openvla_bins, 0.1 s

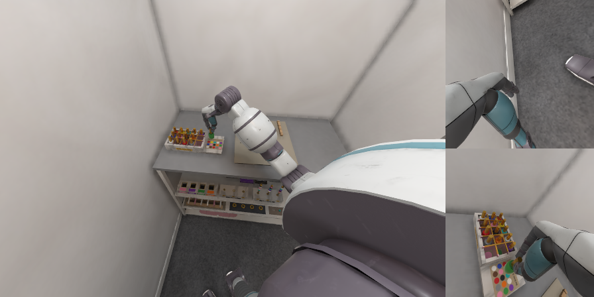R -66 -114 819, 0 65 76, -61 -60 52, 2, tips 21 41 153, 25 71 155, 9 56 78. L -334 1014 797, 4 96 28, 37 25 -90, 119, tips 22 14 152, 30 -130 154, 6 -130 154. Base. Head -32 49. Camera 1540, 0 -66 -75

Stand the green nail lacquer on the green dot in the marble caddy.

112 126 133 128 125 125 0 128 128 128 128 128 128 128 128 128 128 128 128 128 128 128 255 128 128 128 128 128 128 128 128 128 128 128 128 128 128
